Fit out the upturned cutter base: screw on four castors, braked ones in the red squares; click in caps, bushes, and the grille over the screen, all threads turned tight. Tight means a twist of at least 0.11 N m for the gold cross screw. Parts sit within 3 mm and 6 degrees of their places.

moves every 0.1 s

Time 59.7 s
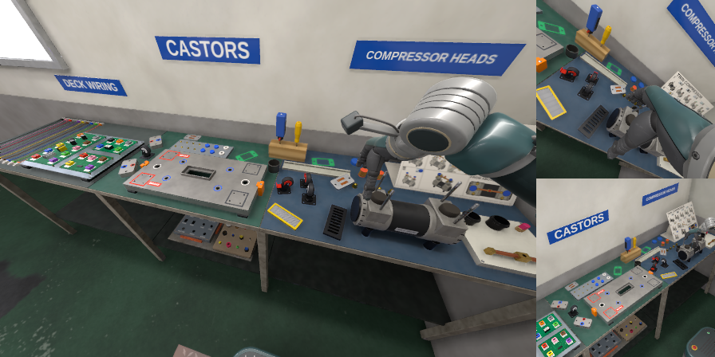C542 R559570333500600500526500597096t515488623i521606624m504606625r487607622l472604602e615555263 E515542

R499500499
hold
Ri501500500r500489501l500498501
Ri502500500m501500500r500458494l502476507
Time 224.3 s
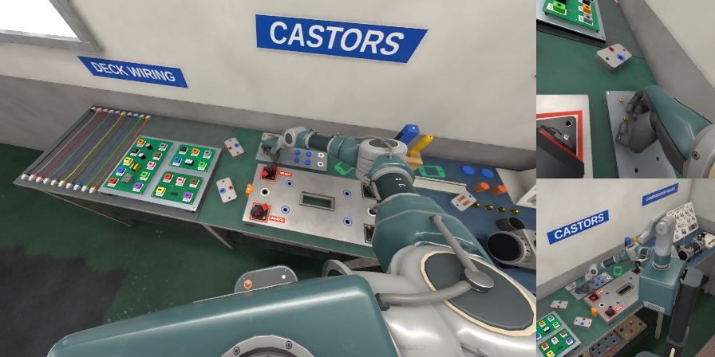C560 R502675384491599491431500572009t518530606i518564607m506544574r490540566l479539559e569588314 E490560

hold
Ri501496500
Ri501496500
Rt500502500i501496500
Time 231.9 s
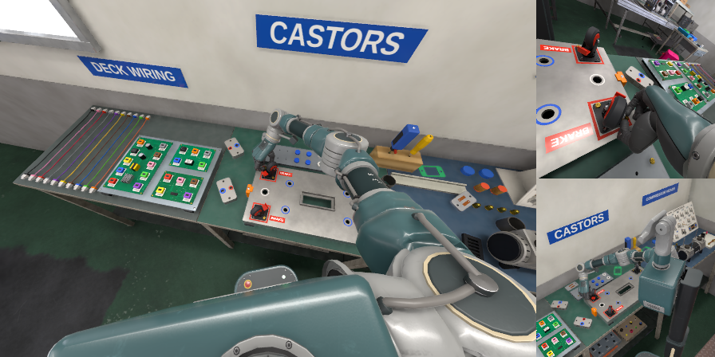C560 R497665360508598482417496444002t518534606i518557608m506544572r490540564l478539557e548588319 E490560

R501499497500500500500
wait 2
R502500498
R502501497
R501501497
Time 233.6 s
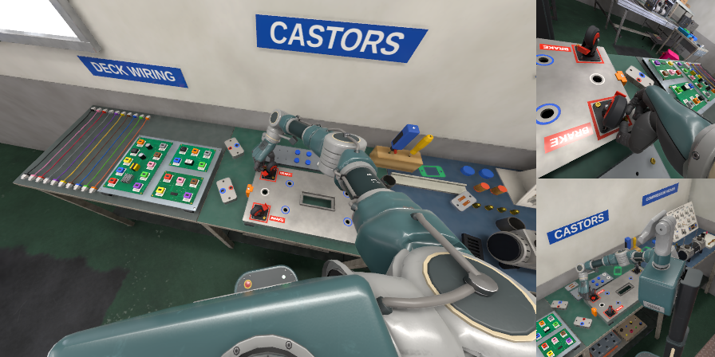C560 R497666360508598482417496444007t518530606i518561608m506544572r490540564l478539557e547588318 E490560

Rl500500502
Ri500501500
Rm500500501l501500501
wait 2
R501496497i500501500
R501492497
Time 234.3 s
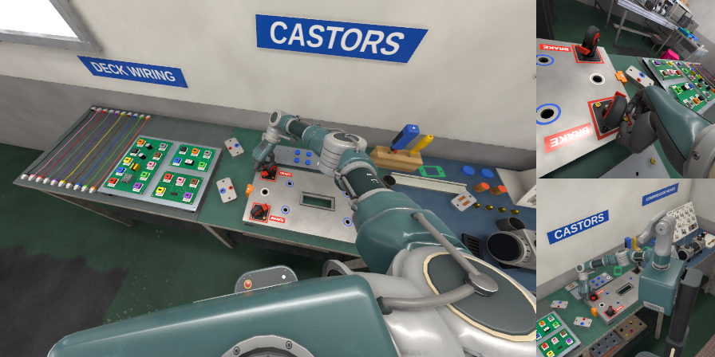C560 R497666360508598482417496444009t518530606i518563608m506544574r490540566l479539559e547588319 E490560

R501485498
R501479498e503489505
R501471499e507484505
R501467499500501500500
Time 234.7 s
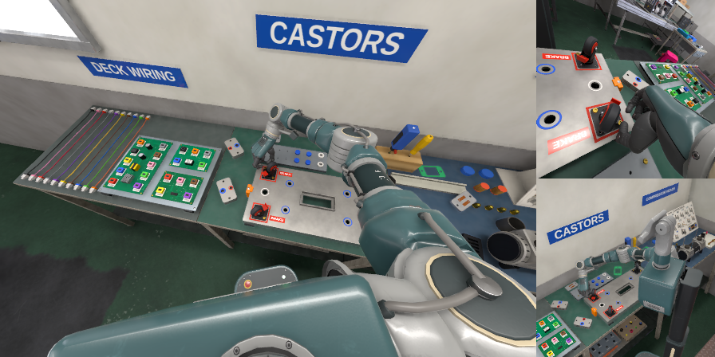C560 R496659360508598482417496444009t518530606i518564608m506544574r490540566l479539559e553584320 E490560

R501467500500503500500
R501473502500506500500
R500482506501511501500
R500491509501514501500
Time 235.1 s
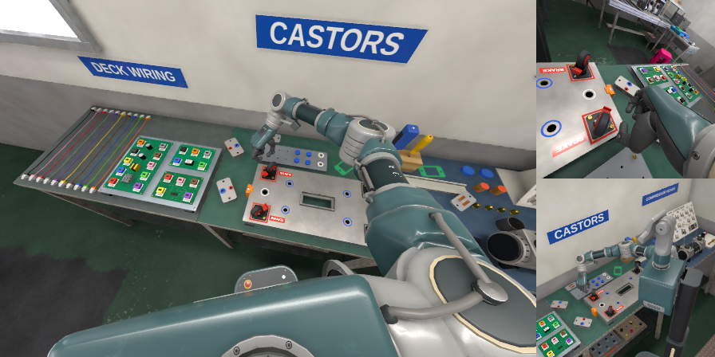C560 R496647362506598483413497451009t518530606i518564608m506544574r490540566l479539559e559580321 E490560

R501498512502517501500
R500504513502518500500
R500508512502519500500
R499510511502519500500e501503498
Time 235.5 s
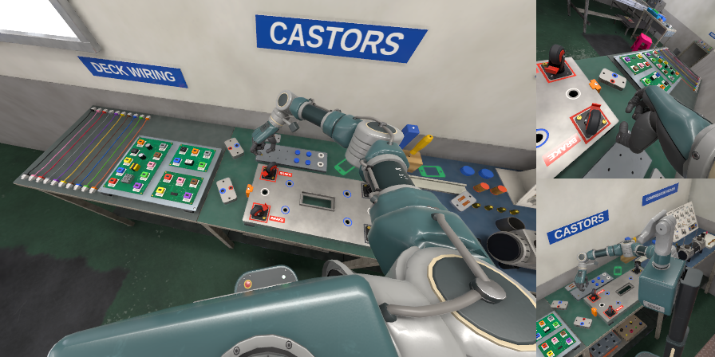C560 R495647368502599484403497474009t518530606i518564608m506544574r490540566l479539559e563581319 E490560

R500511510502520499500
R500512510503519499500
R500513509503519499500
R499512509502519499500
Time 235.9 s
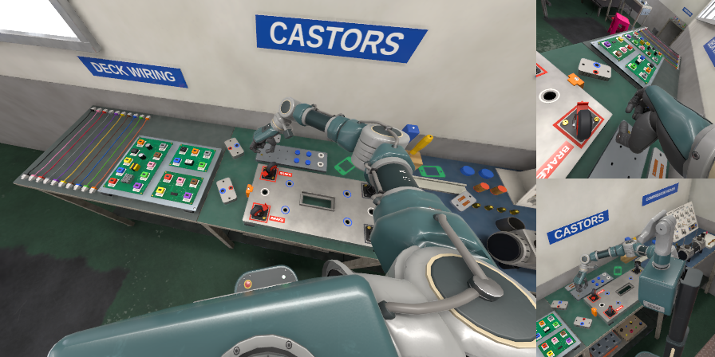C560 R494652373499599487400499501009t518530606i518564608m506544574r490540566l479539559e567582318 E490560

R500512509502519499500
R499512509502519500500
R500513509503519500500
R499513509503519499500e495501501
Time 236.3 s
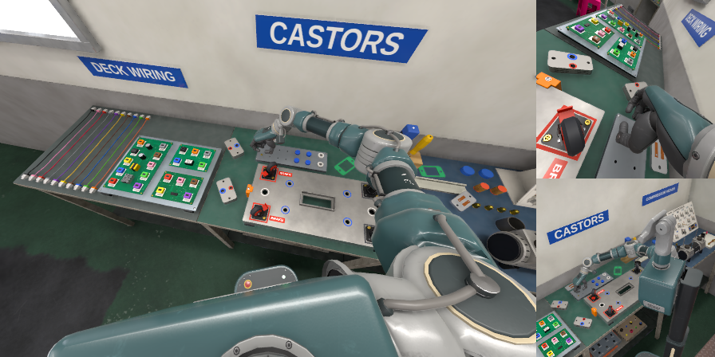C560 R494658377497599489404500529009t518530606i518564608m506544574r490540566l479539559e569584316 E490560

R499512509502519498500e493499503
R499511510502519499500e491499504
R499512509502519499500
R499512509502519499500
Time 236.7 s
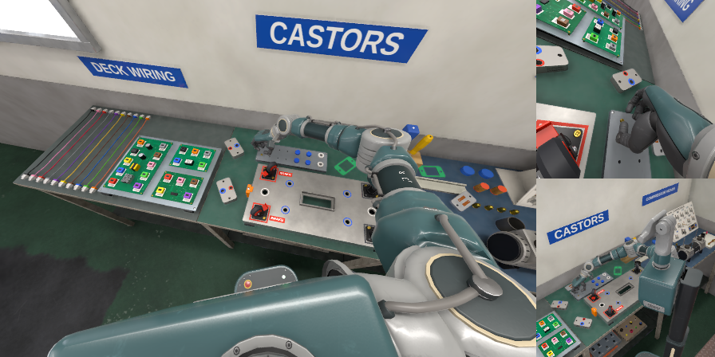C560 R493663382496600493415501553009t518530606i518564608m506544574r490540566l479539559e568582317 E490560

R499514508502517499500
R499516507502515500500
R500516504502511500500
R500516501501508500500
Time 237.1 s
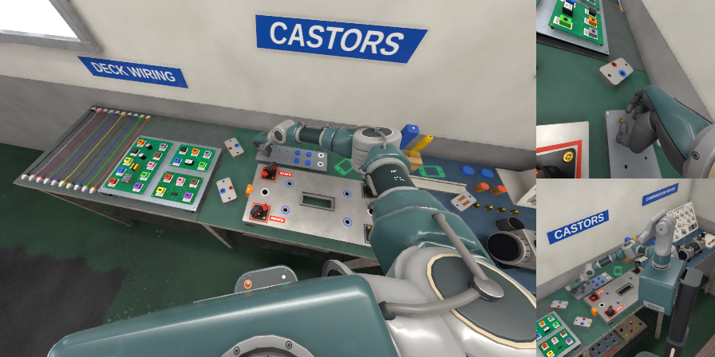C560 R492669386496600496428500570009t518530606i518564608m506544574r490540566l479539559e564583318 E490560

R501515499
R501512498
R501507498
R502504497
